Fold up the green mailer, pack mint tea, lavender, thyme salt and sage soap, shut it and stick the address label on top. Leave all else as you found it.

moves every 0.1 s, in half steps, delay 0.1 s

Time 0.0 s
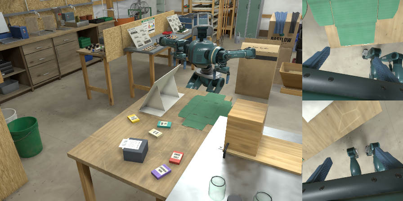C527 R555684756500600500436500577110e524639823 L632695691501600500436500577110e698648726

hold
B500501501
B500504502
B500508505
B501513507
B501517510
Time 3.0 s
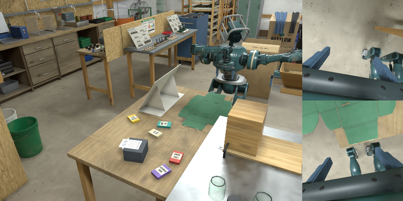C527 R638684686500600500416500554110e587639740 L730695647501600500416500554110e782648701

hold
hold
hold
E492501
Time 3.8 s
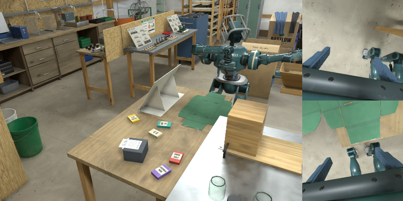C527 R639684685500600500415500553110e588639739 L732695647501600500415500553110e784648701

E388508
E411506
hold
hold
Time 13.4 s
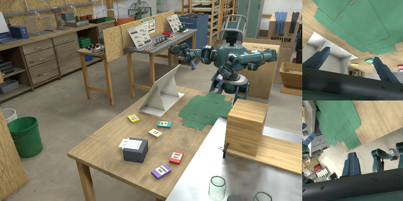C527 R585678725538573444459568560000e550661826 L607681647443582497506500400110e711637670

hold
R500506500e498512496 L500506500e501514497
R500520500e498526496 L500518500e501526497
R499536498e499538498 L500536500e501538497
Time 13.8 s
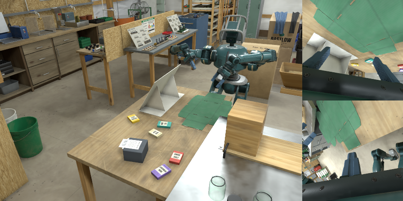C527 R585679725538573444459568560000e550662826 L607682648443582496506500400110e711638670

R500548500e501542502 L500548500e501542497
R500550500e502542504 L500550500e501544497
R500544500e501540502 L500546500e500542500
R500542500e500542500 L500542500e500542500
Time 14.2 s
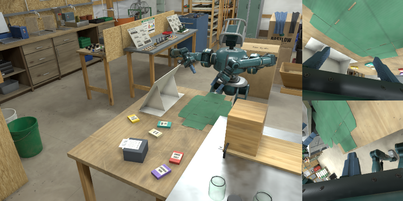C527 R585689725538573444459568560000e550671826 L607691647443582497506500400110e712646670

R500540500e499542498 L500540500e500540500
R500538500e500538500 L500538500e500538500
R500538500e500538500 L500538500e500538500
R500536500e500538500 L500536500e500538500
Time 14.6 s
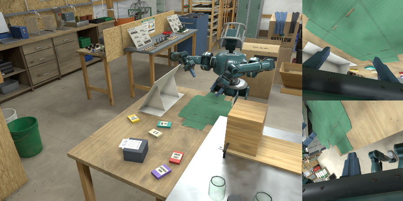C527 R585697725538573444459568560000e550679826 L607700647443582497506500400110e712655670

R500532500e499536498 L500532500e499536503
R500520500e500532496 L500522500e499530503
hold
R500502500
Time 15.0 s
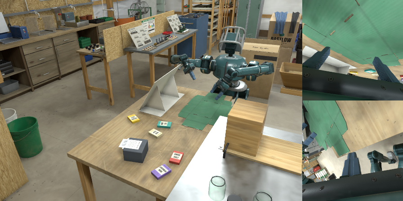C527 R585703725538573444459568561000e550686825 L607706647443582497506500400110e711662670

hold
hold
hold
L485514476500500500460
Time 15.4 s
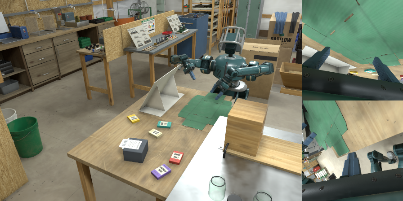C527 R585703725538573444459568560000e550687825 L607705647443582497506500400110e711662670

L472528454500500500460
L464542444500500500460
L468542447501498502460
L470548450501498502460
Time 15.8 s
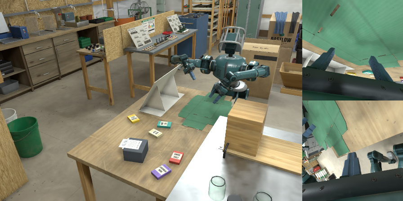C527 R585703725538573444459568561000e550687825 L602711639443582497506500400084e704667669

L472552454498500501460
L480550465498500501460
L488544477
L494534488
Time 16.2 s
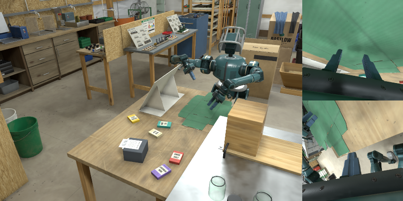C527 R585703725538573444459568561000e550687825 L597722631442582497506501400048e695676669

L495524496
L498512501
L499514503
hold
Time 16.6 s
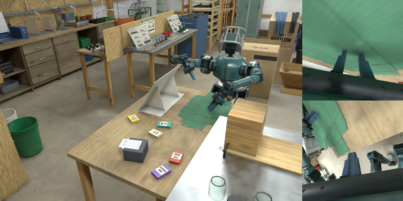C527 R585703725538573444459568560000e550687825 L596724629441581496506500400031e694679669

hold
B496500500
B483500501
B468500503
B459500504
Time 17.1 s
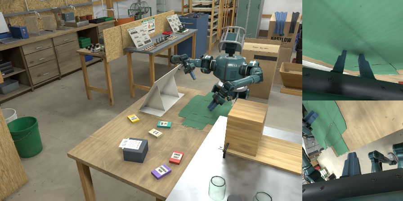C527 R587703728539573444459568561000e551687827 L598724632441581496507500400031e695679671

B462500503
B475500502
hold
hold
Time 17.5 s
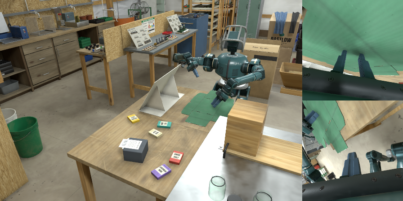C527 R595702740539573444458568560000e559687839 L607724644441581495507499400031e704679683

hold
hold
hold
hold
L502504504500500500500
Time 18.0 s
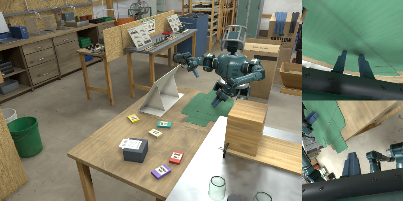C527 R595703739539573444458568560000e559687838 L607724644442581496507500400030e704679683

L510510515
L518516531
L526520543
L531522552
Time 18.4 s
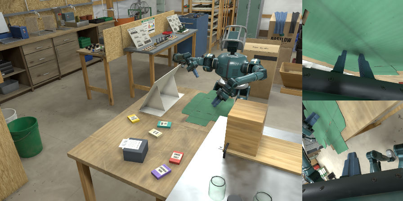C527 R595703739539573444458568560000e559687838 L608724646440580495508499400030e709678682

L539524563
L545526571
L549526580
L551528584
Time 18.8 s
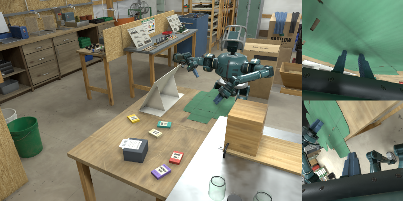C527 R595703739539573444458568560000e559687838 L615724657439579494508499400030e720673681

L552530586
L551530584
L549528580
L547526575
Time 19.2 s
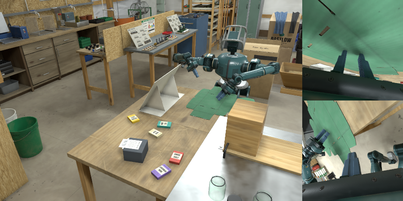C527 R595703739539573444458568560000e559687838 L624724672438578494508499400030e732666683

L542526566
L535528556
L531526547
L525526537
